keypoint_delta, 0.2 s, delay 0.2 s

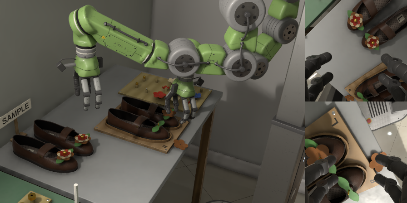R 148 799 1291, -5 100 -3, 58 0 -81, 61, tips 18 -39 146, 18 38 146, -18 39 147, -18 -39 147. L -167 643 1108, 0 100 0, -41 0 91, 77, tips 18 47 147, 18 -47 147, -18 -47 147, -18 47 147. Base. Camera 883, 3 50 86, 100 -6 0

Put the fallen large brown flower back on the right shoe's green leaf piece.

R523504466509500516468499485t500500500i500500500m500500500r500500500 L500500500498500504502500496t500501500i500500500m500499500r500500500 B500500500
